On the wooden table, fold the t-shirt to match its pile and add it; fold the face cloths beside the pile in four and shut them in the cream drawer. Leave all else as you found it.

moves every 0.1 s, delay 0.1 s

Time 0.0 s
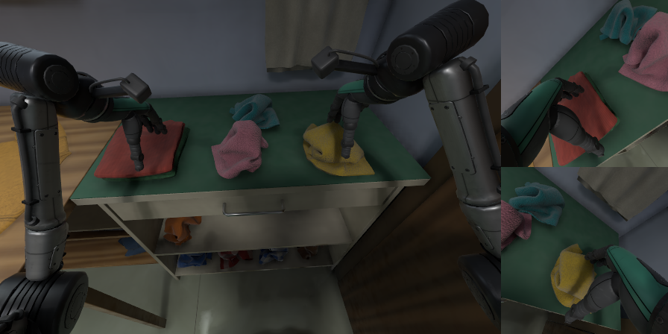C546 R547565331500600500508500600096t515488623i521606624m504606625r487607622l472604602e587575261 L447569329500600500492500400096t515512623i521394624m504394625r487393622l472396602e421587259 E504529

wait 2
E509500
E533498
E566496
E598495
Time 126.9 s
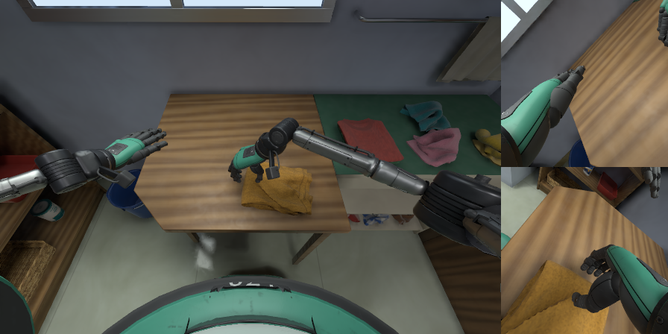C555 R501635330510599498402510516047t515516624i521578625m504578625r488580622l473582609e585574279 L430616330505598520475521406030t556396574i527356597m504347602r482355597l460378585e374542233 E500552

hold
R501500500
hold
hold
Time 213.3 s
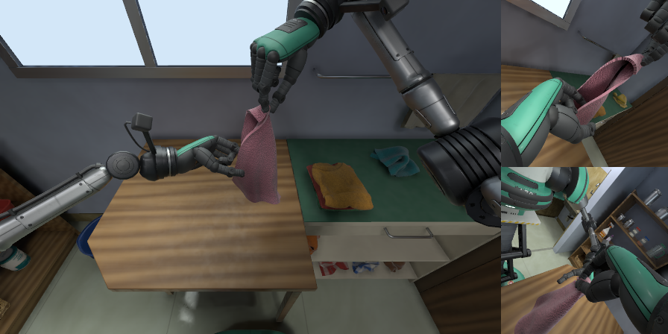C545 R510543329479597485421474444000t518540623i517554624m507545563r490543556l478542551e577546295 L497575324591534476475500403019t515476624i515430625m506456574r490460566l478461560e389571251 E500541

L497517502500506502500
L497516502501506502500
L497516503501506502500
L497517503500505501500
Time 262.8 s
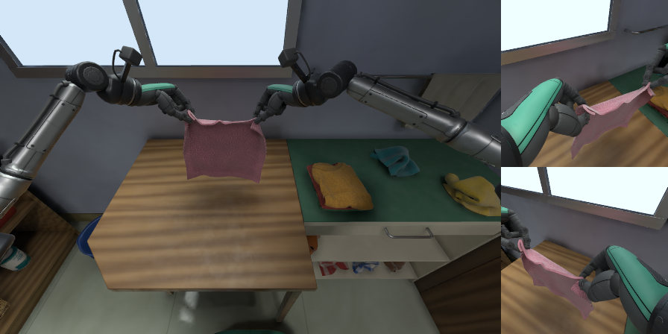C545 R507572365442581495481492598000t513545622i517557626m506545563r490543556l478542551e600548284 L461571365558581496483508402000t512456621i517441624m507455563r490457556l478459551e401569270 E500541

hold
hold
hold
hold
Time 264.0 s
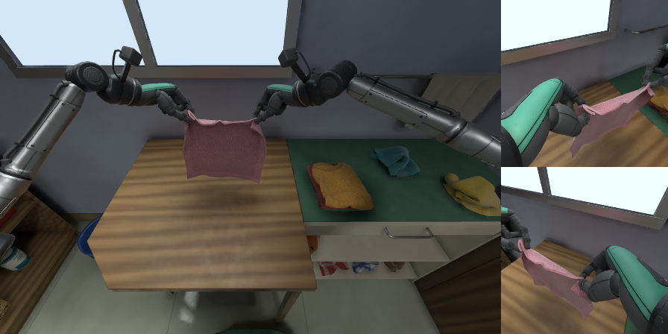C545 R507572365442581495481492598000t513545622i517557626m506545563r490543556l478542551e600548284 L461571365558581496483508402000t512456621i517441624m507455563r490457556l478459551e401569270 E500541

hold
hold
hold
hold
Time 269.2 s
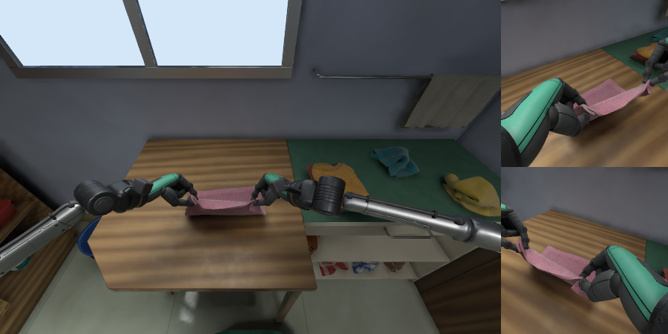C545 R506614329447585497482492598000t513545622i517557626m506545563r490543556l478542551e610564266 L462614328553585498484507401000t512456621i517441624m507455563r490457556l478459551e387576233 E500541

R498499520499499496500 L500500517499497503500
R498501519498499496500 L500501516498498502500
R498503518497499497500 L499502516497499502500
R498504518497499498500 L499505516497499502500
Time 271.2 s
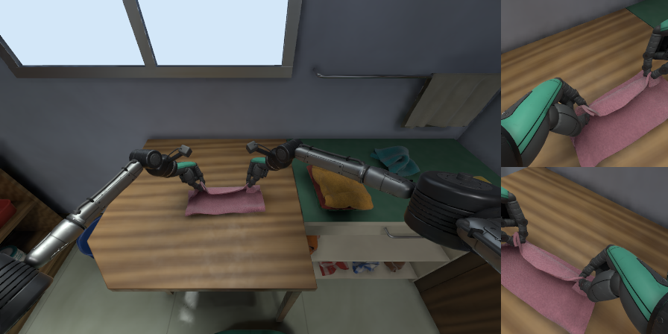C545 R501635362464588470475522594000t514545622i516557626m507545563r490543556l478542551e576564289 L460635357541588477491478403000t511457621i517442624m507455563r490457556l478459551e410584264 E500541

R500509505498500498500 L500509505498500501500
R500504502499500499500 L500505502499500501500
hold
hold
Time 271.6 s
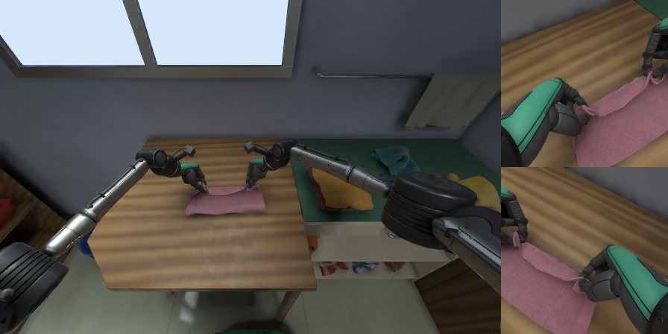C545 R501640364466588466475526593000t514545621i516557626m506545563r490543556l478542551e569566290 L460640360540588473492474404000t511457621i517442624m507455563r490457556l478459551e414584268 E500541

L499499500
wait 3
L499499500
hold
hold
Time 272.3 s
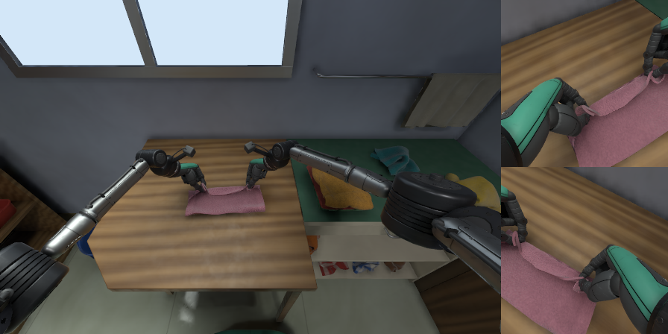C545 R501640364466588466475526593000t514545621i516557626m506545563r490543556l478542551e569566290 L459640360540588474492475404000t511457621i517442624m507455563r490457556l478459551e413584268 E500541

hold
R500500497 L500500497
R500501493 L501501493
R501501491 L502502492
R500501492 L502502492
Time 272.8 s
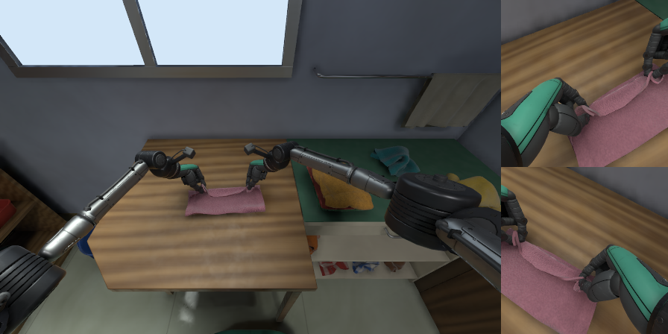C545 R501640362466588466475526593000t514545621i516557626m507545563r490543556l478542551e571566290 L460640358540588474492475404000t511457621i517442624m507455563r490457556l478459551e413584267 E500541

R500500496 L501501495
L500501498
R500500500
hold
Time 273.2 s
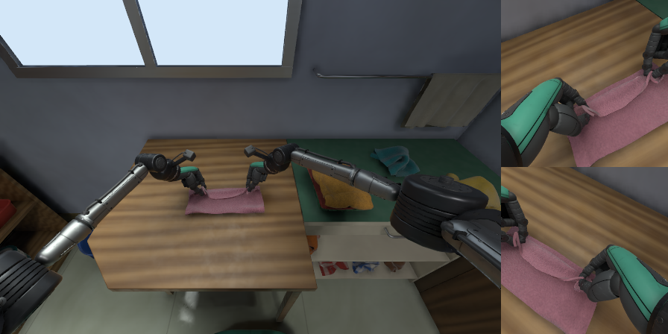C545 R501640361466588466475526593000t514545621i516557626m506545563r490543556l478542551e573566289 L460640356540588474492475404000t511457621i517442624m507455563r490457556l478459551e412585265 E500541

hold
hold
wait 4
L501499499
R500499500i507464480 Lt508473486i505531484
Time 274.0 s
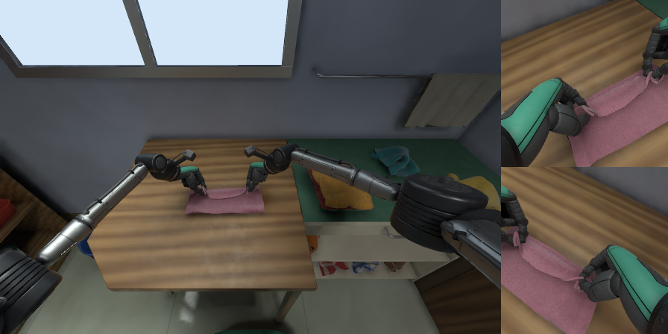C545 R501640361466588466475526593000t514545621i516557626m507545563r490543556l478542551e573566289 L460640356540588474492475404000t511457621i517442624m507455563r490457556l478459551e412585265 E500541

R500498500t505519491i505472486m500500502r500500502l501499501 L500499500t507481491i504524489m500500502r500501502l500500501
Rt502500499i501491495m500499507r500499503l501499504 Lt505499499i501508497m500503504r500501504l501502505
R500498500t502485502i499506499m500499506r500498508l500499505 L500498500t504513503i499494501m500501509r500502508
Rt502482503i499509499m500499508r500499505l500499504 Lt505516503i499491501m500501506l501502507
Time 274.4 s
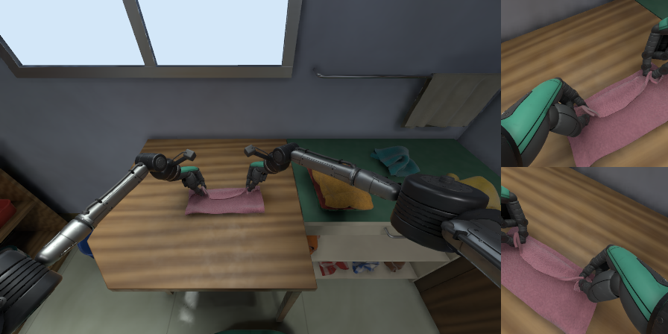C545 R501640361466588466475526593000t513544622i516558626m507544565r490542557l478541552e573566289 L460640356540588474492475404000t511458621i516442624m507456564r490458558l478459552e412585265 E500541

Rt502482503i499510500 Lt504516503i498490501m500500504r500500504
Rt500492501i499506500m500499504r500500502l500500502 Lt501508501i499495500m499500502r500500502
Rt500499500i500501500m500500502 Lt500501500m499500502r500500502
Rr500500502 Lm500500502
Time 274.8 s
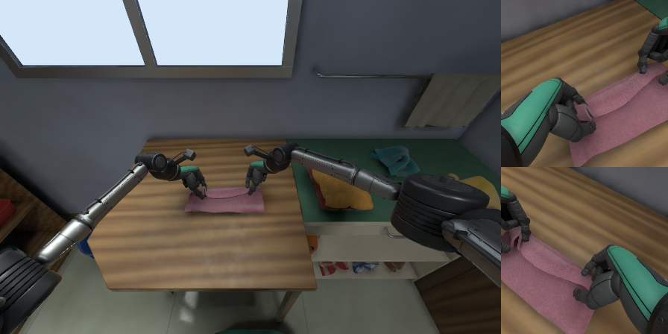C545 R501640361466588466475526593015t515525624i515567625m507543573r490541563l478540557e573566289 L460640356540588474492475404015t516475625i515433625m506457572r490459565l479461559e412585265 E500541

Rr500500502l501500501 Li500500501m500500502
Lm500499502
Li500501500
R500500500t500501500i500501500l501499501
R503500505502499499500t500505499i500496499m500500499l500499500 L497500505502500501500i500500499
R505499511505499499500t500499500i500500501m499500500l500499501 L493500511504500502500t500501500i500499500
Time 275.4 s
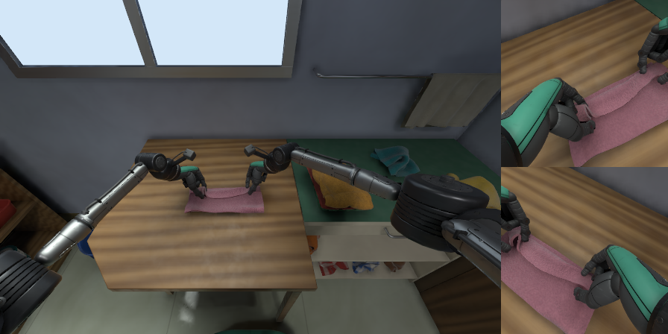C545 R501640361466588466475526593012t515528624i515567625m507543574r490541566l479540559e573566289 L460640356540588474492475404013t515473624i515434625m506456574r490459566l479461559e412585265 E500541

R508499515508498499500 L488499515506501503500
R512499517509497498500m500500501 L484498517509502504500
R515498516510497497500e505495501 L481497517510504505500
R516496513511495497500t500498500i500502499 L480496515510505505500t500501500i500499500
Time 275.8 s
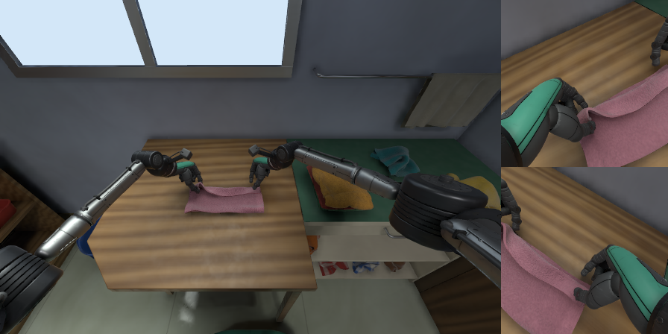C545 R506640368469592476472516595013t515527624i516567626m506543574r490541566l478539560e572566290 L454640363535592483491485402015t515474624i515433625m506456574r490459566l479461559e412584266 E500541

R515494507510492497500 L482493509509507505500
R514491500508490497500 L485490502508508505500t500502500i500498500
R512485495507488497500t500498500i499502500 L489486496506509504500
R512481492507488497500t500497500i499503500 L490482493506510504500t500502500i499498500
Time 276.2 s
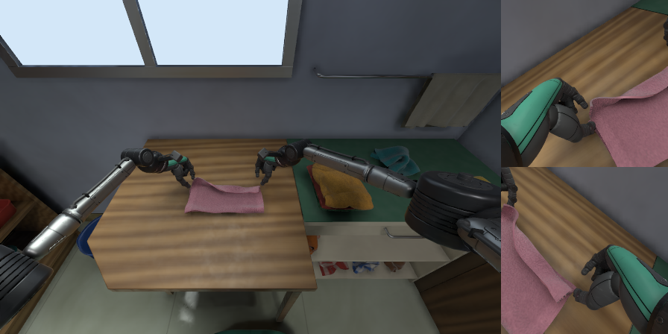C545 R512637370476596485461504592016t515525624i516569625m507543574r490541566l478539560e578564289 L446636367526596491481496402016t515475624i516432625m506456574r490459566l479461559e409582266 E500541

R510479490507487497500t500496500 L491478492506510504500i499498500
R509478488506487497500i500503500 L491477490505510504500t500502500
R507478488506487497500t500497500i500503500 L491478489505510505500i500498500
R505479487506487497500 L491480489505510505500
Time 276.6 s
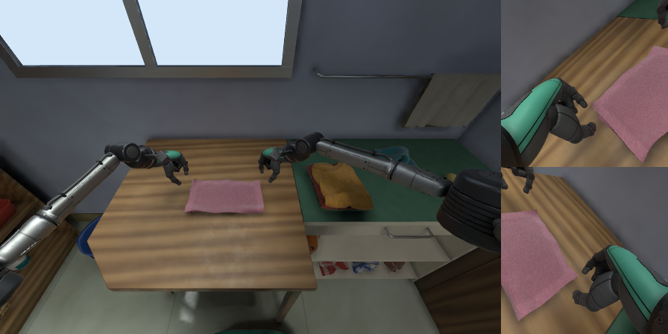C545 R517628366483598492444497583021t515521624i515572625m507543574r490541566l478539560e588561286 L442627363519598496467503406019t515477624i515430625m506456574r490459566l479461559e402579262 E500541

R502481487505487498500t500496500i500504500 L490482488504510504500t500501500i500498500
R500483487504487498500t500497500i500502500 L489485486503509503500t500502500e483489489
R499485487503487498500t500495500i500504500 L489487484503508502500
R499486486503487498500t500498500i500502500e508492497 L488488482503508502500i500499500
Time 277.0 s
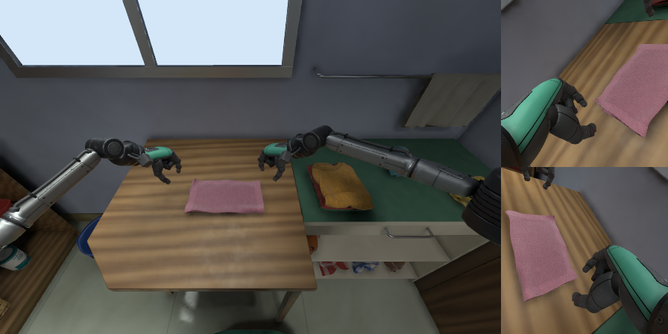C545 R518620361488599497429494570027t515518624i515576625m507543574r490541566l478539560e594558284 L437620358512599500454506412022t515478624i515428626m506456574r490459566l479461559e395575257 E500541

R499486484503487498500t500495500i500505500 L487488480503507503500t500501500i500499500
R498486483503487498500t500498500i500502500 L487489478503507503500t500501500i500498500
R497488482503487498500t500495500i500505500 L488490476502508503500
R495488482503487498500t500498500i500502500 L488491476502508503500t500501500
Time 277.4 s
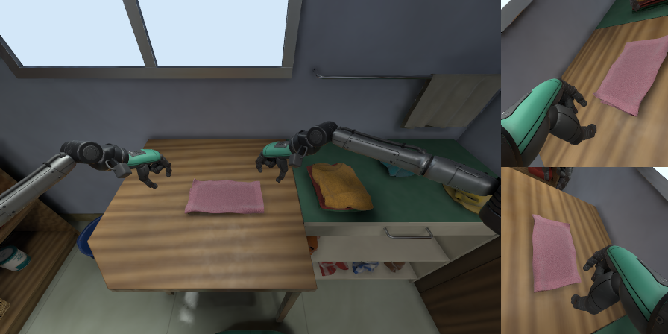C545 R517614354492600500416493554032t515514624i515580625m507543574r490541566l478539560e598555283 L432616349508600504444508418024t515480624i515426626m506456574r490459566l479461559e388570249 E500541

R495491485503490498500t500496500i500504500 L489494479502506502500
R496493489502493499500 L492495484501505501500
R498496494500496500500 L496497491
R500499498500498500500 L499499497500501500500
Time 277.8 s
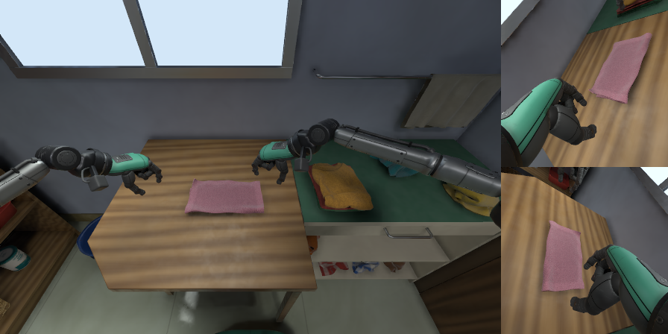C545 R515611349494600503410493542038t514510624i515584625m507543574r490541566l478539560e600554281 L428613341506600507437509423025t515480624i515426626m506456574r490459566l479461559e382564242 E500541

L500500500
R500500500
hold
hold
Lt500501500i500499500
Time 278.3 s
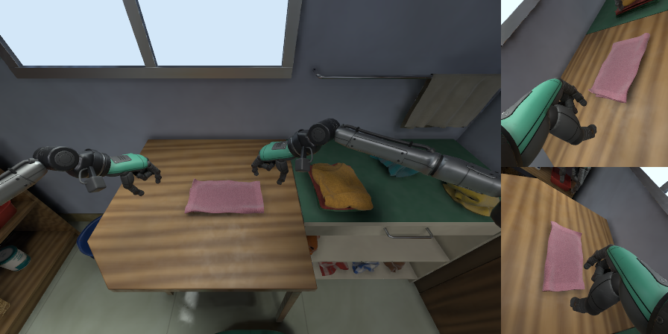C545 R515611348494600503409493541039t514510624i515584625m507543574r490541566l478539560e600554281 L428613341506600507436509423025t515480624i515426626m506456574r490459566l479461559e381563241 E500541

Lt500507501i501492501m500500507r500501504l500500501
Lt500518501i500481501m498488532r500501522l501503511
Lt500525500i504475500m498459548r497478548l499493536
Lt501525498i505478498m498446540r497449551l494462547
Li505487497m500454518r496437532l491434530
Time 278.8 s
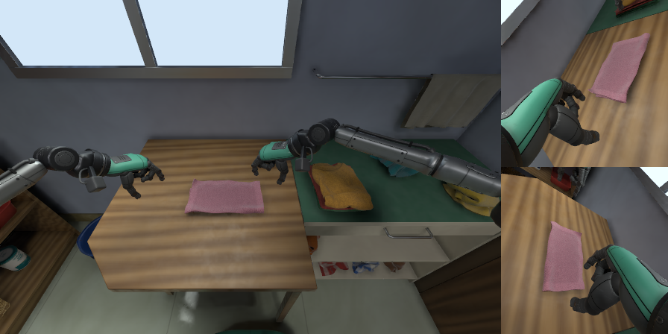C545 R515611348494600503409493541039t514510624i515584625m507543574r490541566l478539560e600554281 L428613341506600506436509423055t515496626i516407627m504445607r490460590l480464574e381563241 E500541

Lm500473503r500454508l493446509
Lt500502499m500487500r501481499l499472495
Lr501492498l501490495
hold
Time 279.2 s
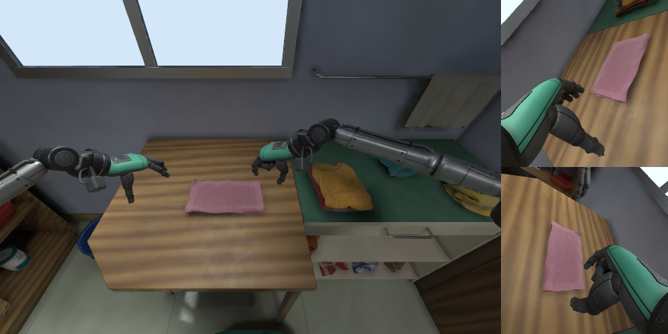C545 R515611348494600503409493541039t514510624i515584625m507543574r490541566l478539560e600554281 L428613341506600507436509423096t515512623i521394624m504396625r487397622l471401605e381563241 E500541

hold
L507500503500503501500t500492502i500506502m500502500r500503500l500502501
L515500506500507501500t500487502i500513502m500508500r500509500l500507504
L522501508499510501500t500485501i500515501m500512500r500513500l500508504
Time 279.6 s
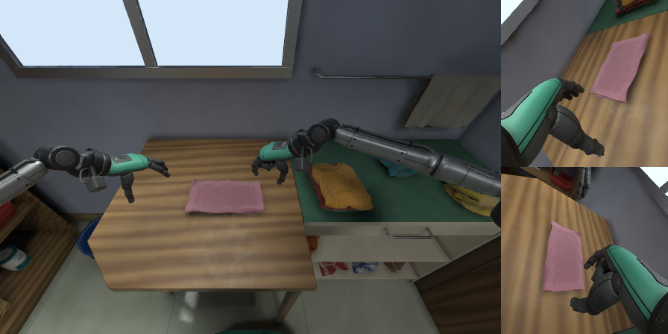C545 R515611349494600503409493541039t514510624i515584625m507543574r490541566l478539560e601554281 L429613341506600506435508424096t515511623i521395624m504394625r487394621l472396603e382564242 E500541

L525502510499512501500t500495500m500512500r500512500l500507503
L527503510499513501500t500497500i500502500m500505500r500506500
L527504510500513501500t499498500i500501500m500505500r500504500
L527504509500513501500t500494500i500502500m500500499l500503501
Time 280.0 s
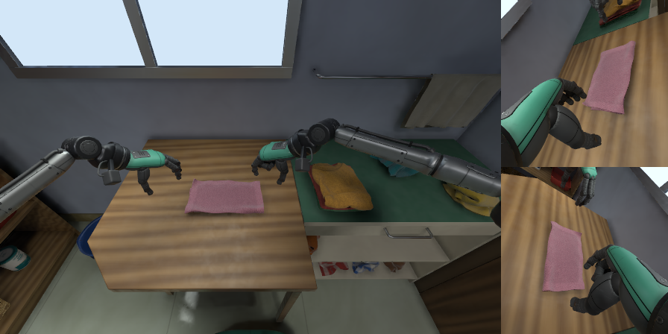C545 R515611348494600503409493541039t514510624i515584625m507543574r490541566l478539560e600554281 L439614345505600504423506437076t515499624i521410626m504407625r487408621l472406607e388570251 E500541

L527504509499513501500t500486500i500507500m500502500
L526505508499514501500t500499500i500500499
L526506507500513501500t500503500i500498500m500502501l501503501
L525506507500512501500i500497500m500502500
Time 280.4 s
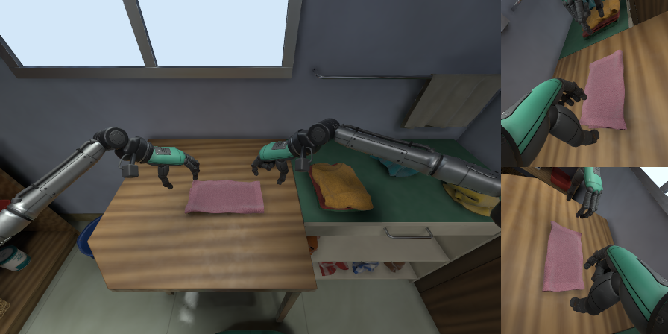C545 R515611348494600503409493541039t514510624i515584625m507543574r490541566l478539560e600554281 L450616349504600502412504453063t515489625i521414625m504409625r487410621l472408608e397574261 E500541

L525507507500512501500
L527508507500511501500
L529510506500510501500
L529513506500510501500
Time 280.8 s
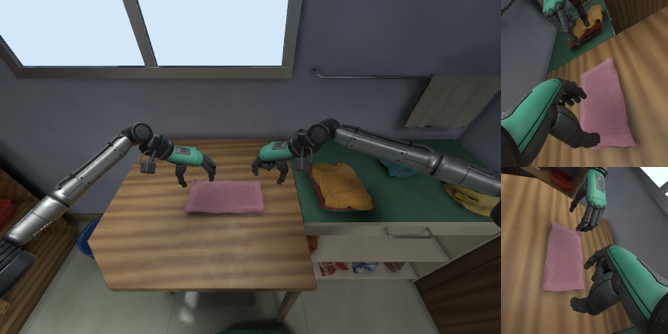C545 R515611348494600503409493541039t514510624i515584625m507543574r490541566l478539560e600554281 L462620352503600501405503470069t515495625i521411625m504411625r487410621l473411609e406576270 E500541

L529515506500510501500
L527516505500510501500
L523517504500510501500
L516519503500510501500
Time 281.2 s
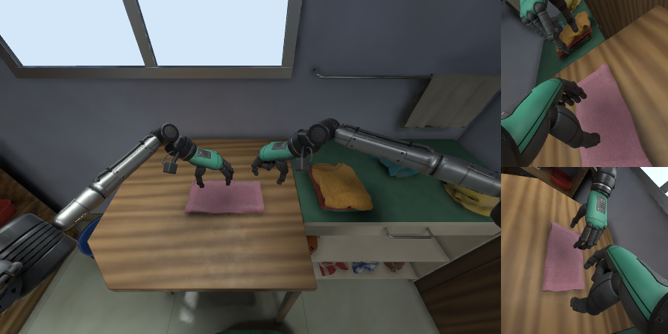C545 R515611348494600503409493541039t514510624i515584625m507543574r490541566l478539560e600554281 L474626354501600500401501485069t515495625i521411625m504411625r487410621l473411609e417577277 E500541

L511520502500509501500
L505523500
L502524500501502500500
L500521500
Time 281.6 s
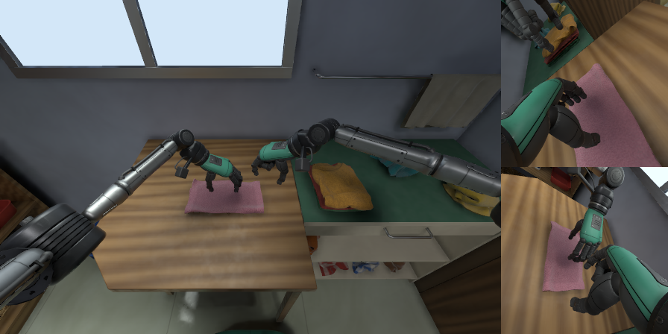C545 R515611348494600503409493541039t514510624i515584625m507543574r490541566l478539560e600554281 L479635355500600500400500497069t515495625i521411625m504411625r487410621l473411609e426577281 E500541

L500516500
L499509500
hold
hold
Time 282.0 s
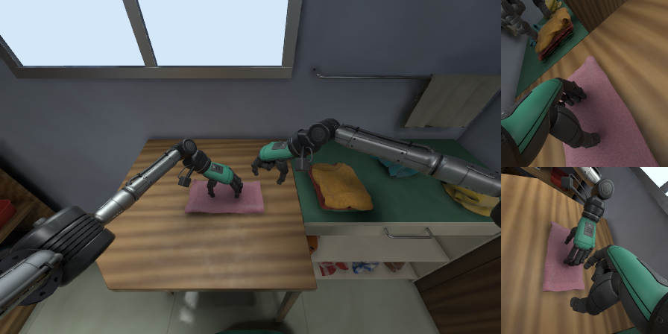C545 R515611348494600503409493541039t514510624i515584625m507543574r490541566l478539560e600554281 L479642356500600500400500498069t515495625i521411625m504411625r487410621l473411609e429578281 E500541

L500500499
L500501499
L500503500
L500504500
L500503500
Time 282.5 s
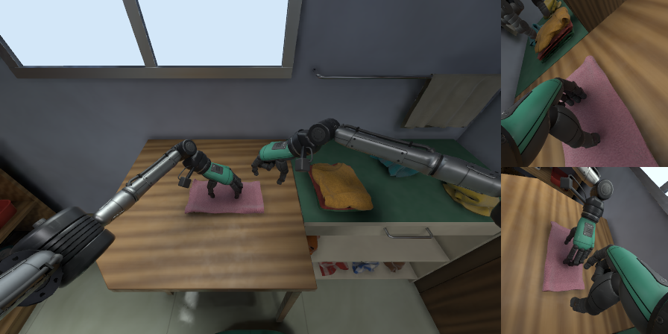C545 R515611348494600503409493541039t514510624i515584625m507543574r490541566l478539560e600554281 L479643355500600501400500498070t515495625i521411625m504411625r487410621l473411609e429578281 E500541

L500503500t500501500
L500503500
hold
L499504499t500498500i500502500m500502501r500503500
Lt500494500i500503500m500502500r500506500l500504500
Lt501481499i500509500m500505500
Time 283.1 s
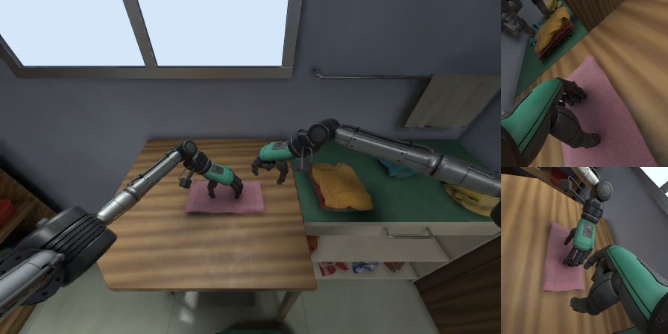C545 R515611349494600503409493541039t514510624i515584625m507543574r490541566l478539560e600554281 L479644356500600501400500498069t515496625i521412625m504412625r487411621l473411609e430578281 E500541

Lt502469496i500516499m500509499r500504500l500504500
Lt502466494i500519498m500511499r500505500l500503500
Lt501477495i500517498m500512499r500509500l500508500
L499504500t500492498m500509500r500510500l499509501
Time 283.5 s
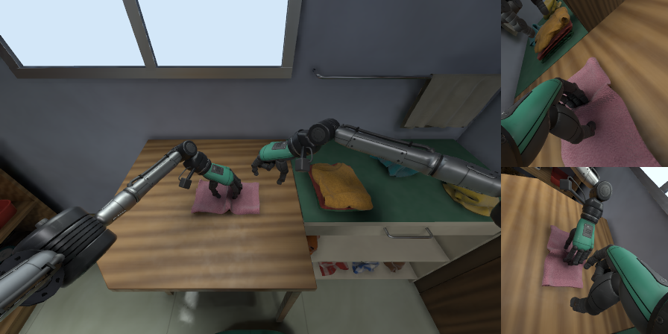C545 R515611349494600503409493541039t514510624i515584625m507543574r490541566l478539560e600554281 L479644356500600501400500498033t516470622i521424625m504420624r487417621l473416609e430579281 E500541

Lt499505501i500503500m500503500r500505500l500505500
Lt499517504i500494501m500496501r500498500l500498500
Lt498523504i500489501m500492501r500493500l500493500
Lt499522503i500488501m500492501l500494500
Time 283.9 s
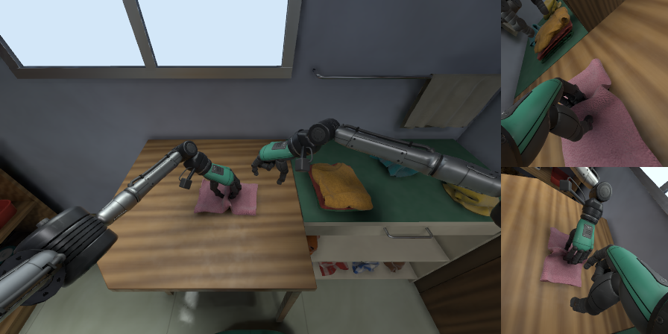C545 R515611349494600503409493541039t514510624i515584625m507543574r490541566l478539560e600554281 L480644356501600501400501498023t516466621i521431624m504427624r487425621l473423609e430578281 E500541

Lt499519501i500489501m500493501r500495500
R500500501 Lt500514501i500491501m500494502r500498500
Lt500511500
Lt500500501i500500501m500501501r500503500l500503500
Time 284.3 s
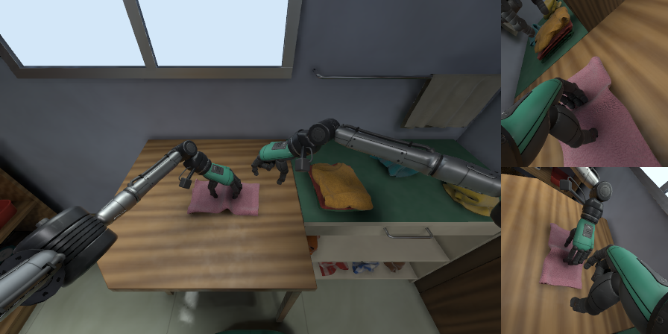C545 R515611349494600503409493541039t514510624i515584625m507543574r490541566l478539560e600554281 L479644356500600501400501498054t515488624i521420625m504419625r487418621l472417609e430578281 E500541

Lt501491500i500503500m500501500r500506500l500505500
L499504499t501476498i500511499m500505499
Lt503464492i500517497m500509498
Lt503463489i500520496m500511498r500503500l500503500
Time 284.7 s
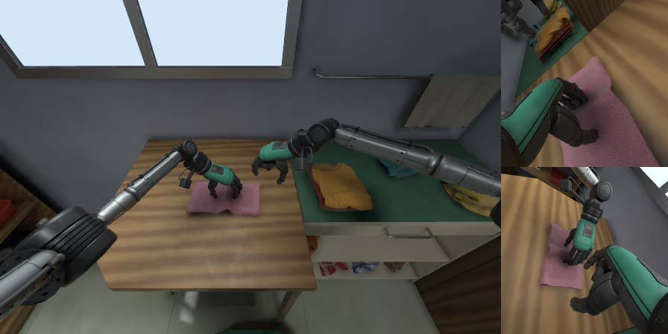C545 R515611349494600503409493541039t514510624i515584625m507543574r490541566l478539560e600554281 L480643356501600501400501498049t515484624i521421626m504420625r487423621l472421609e430578281 E500541

Lt502475491i500517496m500511498r500507500l500507500
Lt500494499i500509499m500507500r500508500l500509500
L498503499t499503503i500505500m500504501r500508500l500508500
L498504499t499505503i500504500m500503501r500506500l500506500
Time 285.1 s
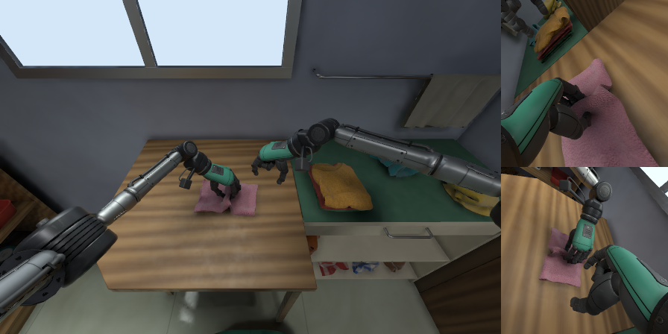C545 R515611349494600503409493541039t514510624i515584625m507543574r490541566l478539560e600554281 L480644356501600501400501498010t517457619i521434624m504431623r487430621l472428609e430579281 E500541

Lt499506503i500503500r500506500l500504500
Lt499506502l500503500
Lt499507502i500500501m500500501r500501500l500499500
Lt499511502i500496500m500497500r500495500l500495500
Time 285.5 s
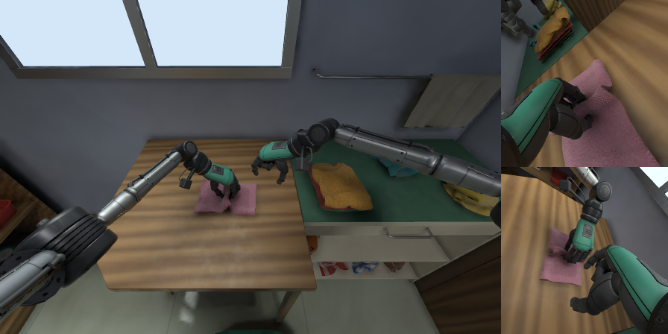C545 R515611349494600503409493541039t514510624i515584625m507543574r490541566l478539560e600554281 L480644356501600501400501498014t516463622i521435625m504433624r487436622l472434609e430579281 E500541

Lt499514503i500493501m500495501r500492500l500491500
Lt499513502r500493500
Lt500511501i500493501m500496501r500495500
Lt500509501
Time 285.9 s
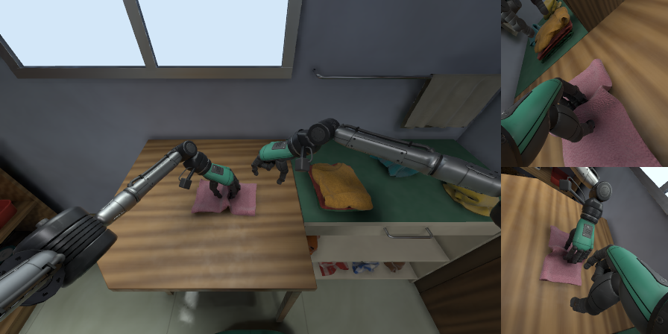C545 R515611349494600503409493541039t514510624i515584625m507543574r490541566l478539560e600554282 L480644356501600501400501498027t515473624i521432625m504430625r487429622l472427609e430579281 E500541

L499504500t500508501i501494501m500497501r500499500
Lt500501501i501499501m500501501r500503500l500503500
Lt501491499i500503500m500501500r500506500l500506500
Lt502479495i500510498m500504499r500506500
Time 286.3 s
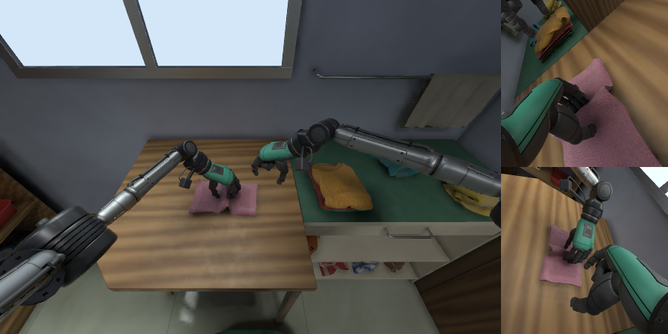C545 R515611349494600503409493541039t514510624i515584625m507543574r490541566l478539560e600554281 L479644356500600501400500498036t515479625i521429625m504428625r487428622l472426609e430578281 E500541

Lt503471491i499514496m500507498r500505500l501504500
Lt502474491i499514496m500508498r500504500l501503500
Lt502481492i499513496m500507498l500503500
Lt502481492i500514496m500507499r500504500l500503500
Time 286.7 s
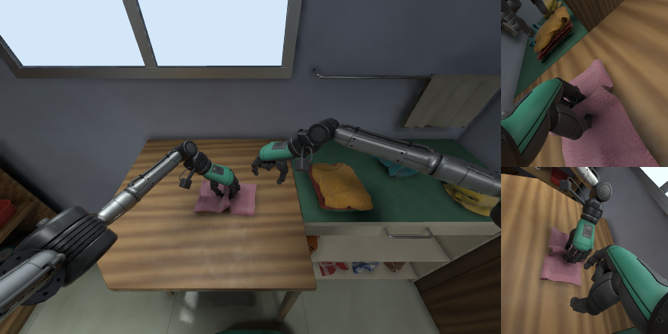C545 R515611349494600503409493541039t514510624i515584625m507543574r490541566l478539560e600554281 L480644356500600501400501498011t516461621i520437624m504434624r487434622l473432609e430578281 E500541

Lt503479490i500516495m500507498l500503500
L498504499t503478490i500516495m500508498r500504500l500503500
Lt503477489i500517495m500508498r500504500l500503500
Lt503476488i499517494l500503500
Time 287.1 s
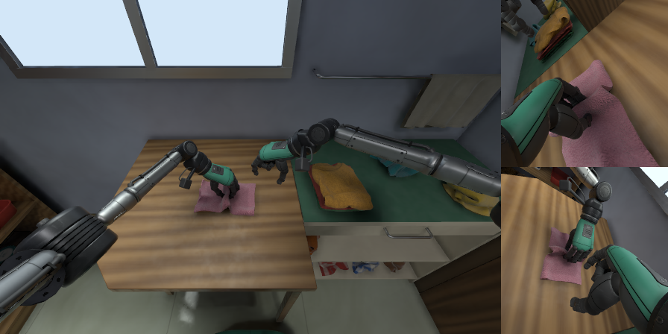C545 R515611349494600503409493541039t514510624i515584625m507543574r490541566l478539560e600554281 L480644356501600501400501498008t516460621i521438624m504436624r487437622l472436609e430579281 E500541

Li499518494m501509497r500504500
L498505499t503475488i499518493l500502500
L498505500r500504499
Lt503474487i500519493m500509497l500502500
hold
L498504500
Lr501504499
Lm501509497
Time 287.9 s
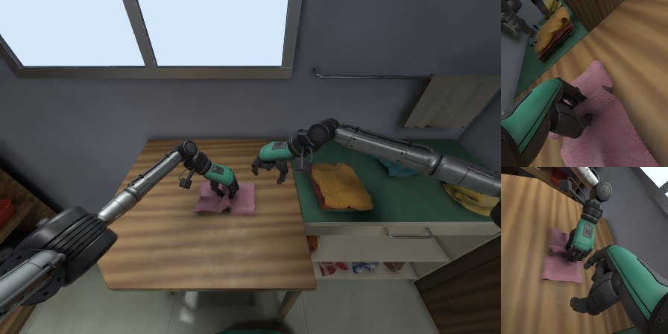C545 R515611349494600503409493541039t514510624i515584625m507543574r490541566l478539560e600554281 L480644356501600501400501498007t516460622i521438625m504438625r487441622l472441609e430578281 E500541

hold
Lt503473487
L500500500500500500500i499519493m500509496
L499496500i499520493l500501500
L498493499499499501500t503473486m500510496r500504499
L498486499t503472486
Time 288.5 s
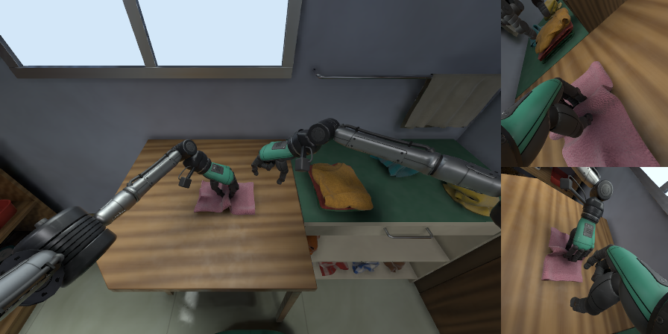C545 R515611349494600503409493541039t514510624i515584625m507543574r490541566l478539560e600554281 L479642356501600501400501498007t517460622i522438626m504438625r487441622l472442609e430578281 E500541

L500479499i498521492m500511496l500501500
L500476500r500504499
L500477500t503471485l500501500
L501477499500500499500i499522491m501511496l500501500
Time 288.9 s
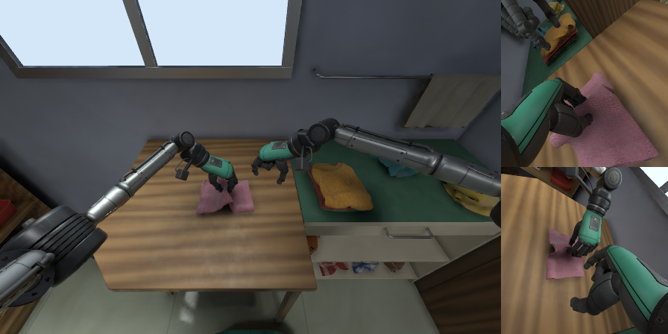C545 R515611349494600503409493541039t514510624i515584625m507543574r490541566l478539560e600554281 L479634355500600500400500497006t516460622i521439626m504439625r487443622l472443609e426577281 E500541

L501477499500500498500
L501477497
L503477496499500498500t504470485r501503499l501501500
L504478494499500498500m500511495
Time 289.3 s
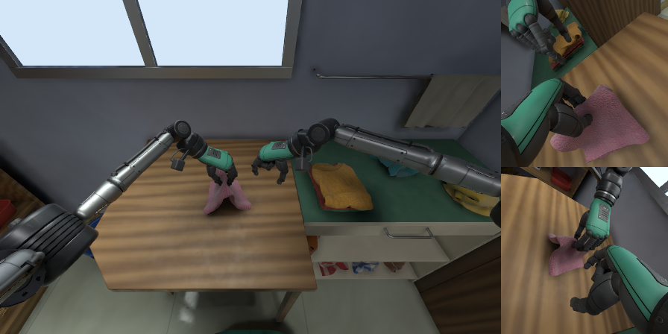C545 R515611349494600503409493541039t514510624i515584625m507543574r490541566l478539560e600554281 L480624354502600500400502497006t516460622i520439626m505440626r487443622l472444609e423576280 E500541

L505478493500500498500r501504499
L505479492500500498500
L505479492t504470484i500523491
L505483493499500498500
